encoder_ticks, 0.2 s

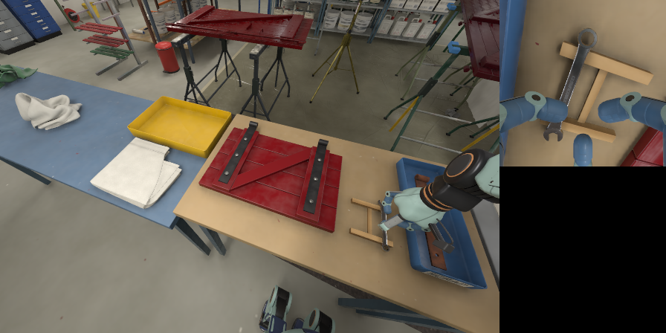R joints 6 6 119 3 44 -94, 382 -34 72, 3 2 -100, 6 100 2, 31, tips 0 -23 133, 21 12 132, -20 12 133. Torso joints 224. Base. Camera 40 243 582, 52 27 -81, 46 -89 0
2112,2114,3398,2082,2552,976,31,0,-23,133,21,12,132,-20,12,133,224,0,0,2048

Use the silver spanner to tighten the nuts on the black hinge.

2122,2143,3383,2068,2558,868,31,0,-23,132,20,12,133,-20,12,133,224,0,0,2048
